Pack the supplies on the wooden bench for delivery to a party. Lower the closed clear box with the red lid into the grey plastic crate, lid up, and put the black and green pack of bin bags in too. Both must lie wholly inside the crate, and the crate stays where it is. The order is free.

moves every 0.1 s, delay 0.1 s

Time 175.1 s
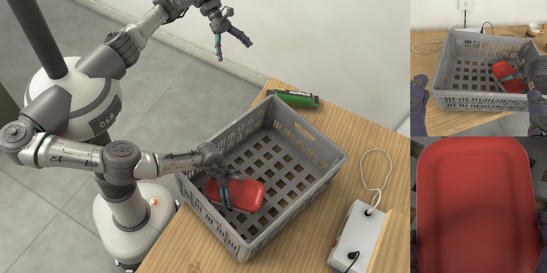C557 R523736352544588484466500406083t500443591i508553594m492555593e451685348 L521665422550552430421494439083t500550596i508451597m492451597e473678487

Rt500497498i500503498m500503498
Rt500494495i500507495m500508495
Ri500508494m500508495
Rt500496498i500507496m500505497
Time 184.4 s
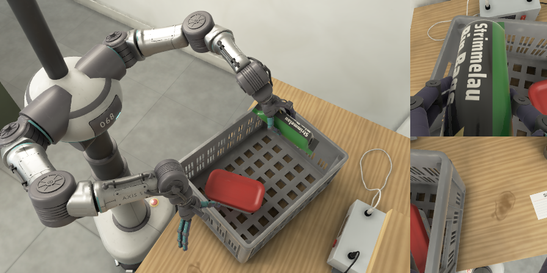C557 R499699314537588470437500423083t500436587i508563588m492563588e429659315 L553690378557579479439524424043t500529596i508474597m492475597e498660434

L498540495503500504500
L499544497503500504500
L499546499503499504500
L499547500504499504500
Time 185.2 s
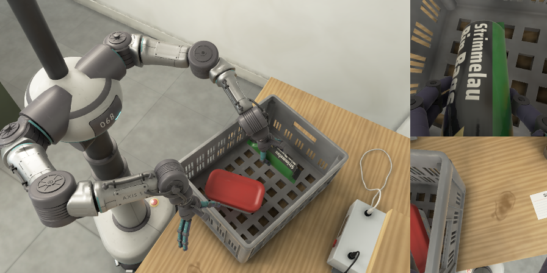C557 R499699314537588470437500423083t500436587i508563588m492563588e429659315 L553729376546588489438523425043t500529596i508474597m492475597e500678425

L499526500503499504500
L499518500502499503500
L500513500501499502500
L500511500501499502500
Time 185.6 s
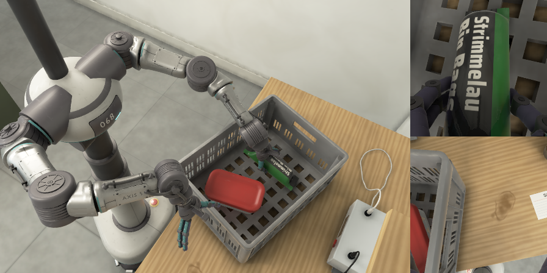C557 R499699314537588470437500423083t500436587i508563588m492563588e429659315 L552740376542590493438523425043t500529596i508474597m492474597e498685419

L500511500502500502500t500480496i500517497m500517496
L500506500t500493499i500506499m500506499
Lt500501500i500500501m500500499
Li500499500m500499500
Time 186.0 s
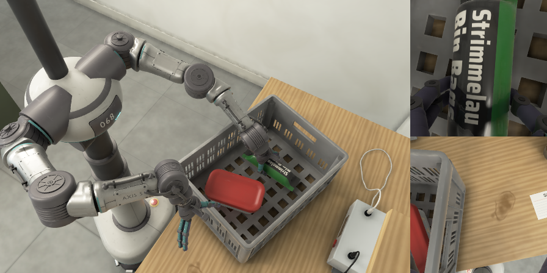C557 R499699314537588470437500423083t500436587i508563588m492563588e429659315 L553744376540591495438523425045t500530596i508473597m492474597e497689415

hold
Lt500499500i500499500m500499500
Lt500502500i500497500m500498500
Lt500506500i500493500m500492500
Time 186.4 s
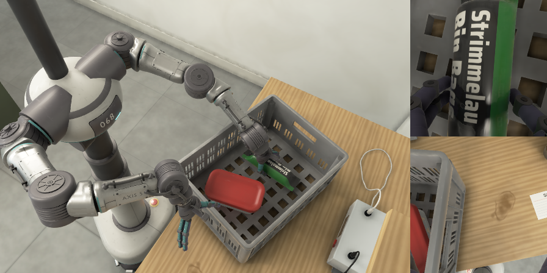C557 R499699314537588470436500423083t500436587i508563588m492563588e429659315 L553744376540591495438523425048t500531596i508471597m492472597e497689415

Lt500510500i500491500m500490500
Lt500507500
Lt500503500
hold
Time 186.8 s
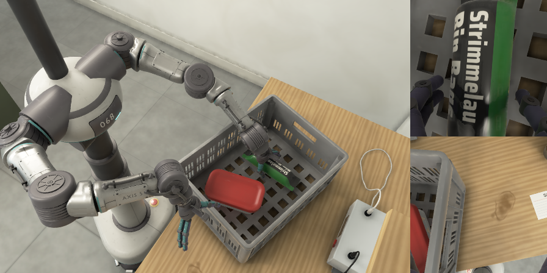C557 R499699314537588470436500423083t500436587i508563588m492563588e429659315 L553744376540591495438523425066t500540596i508463597m492462597e497689415

hold
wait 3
L500489500
L499476500
L497465501
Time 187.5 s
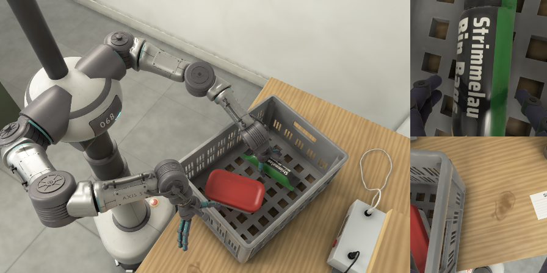C557 R499699314537588470437500423083t500436587i508563588m492563588e429659315 L553740376540591495438523425066t500539596i508462597m492462597e497687416

L495458503
L492453505e505473520
L488451506e503474522
L485451508e501474522
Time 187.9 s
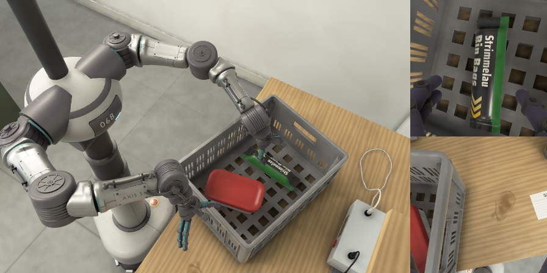C557 R499699314537588470437500423083t500436587i508563588m492563588e429659315 L550721378540591495438523425066t500539596i508462597m492462597e500676423

L484452509t500502500i500498499m500498499
L484453509t500505500i500494499m500495499
L484455508t500508500i500491500m500492500
L486461507t500509500i500490500m500491500
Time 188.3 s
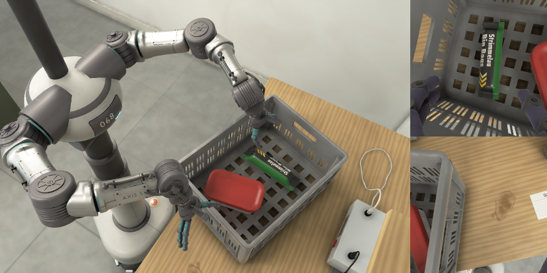C557 R499699314537588470436500423083t500436587i508563588m492563588e429659315 L543700381541591495438524425072t500542596i508459596m492459597e499664432

L490470505
L494483503m500497500
hold
hold
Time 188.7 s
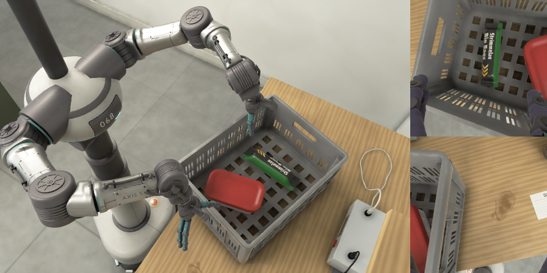C557 R499699314537588470437500423083t500436587i508563588m492563588e429659315 L539690383540591495438524425083t500550596i508451596m492451597e497658435

hold
hold
hold
hold
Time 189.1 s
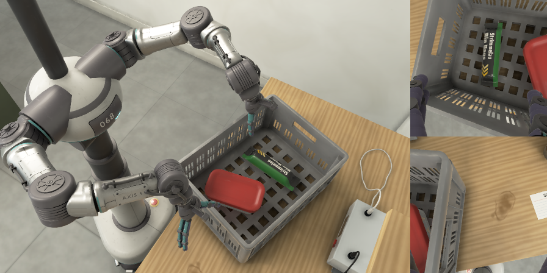C557 R499699314537588470437500423083t500436587i508563588m492563588e429659315 L539690383540591495438523425083t500550596i508450596m492451597e497658435

hold
hold
hold
hold
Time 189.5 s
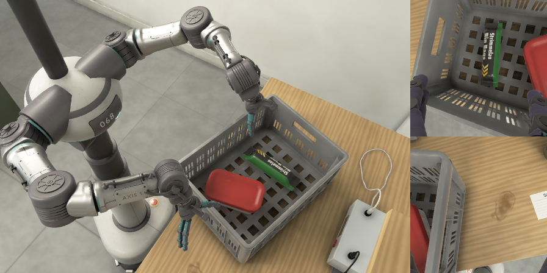C557 R499699314537588470437500423083t500436587i508563588m492563588e429659315 L539690383540591495438523425083t500550596i508450596m492451597e497658435

done
